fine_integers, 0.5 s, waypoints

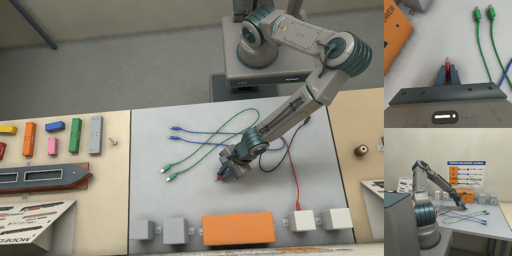R 542 -172 16, 29 -51 -81, -86 -51 1, 11. Base. Camera 770 -170 1155, -34 -9 -94, 3 99 -10
54166,-17248,1581,23675,-13522,7590,1094,0,0,0

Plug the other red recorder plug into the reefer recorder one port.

55222,-15771,7092,25393,-11214,8033,0,-7,0,-2
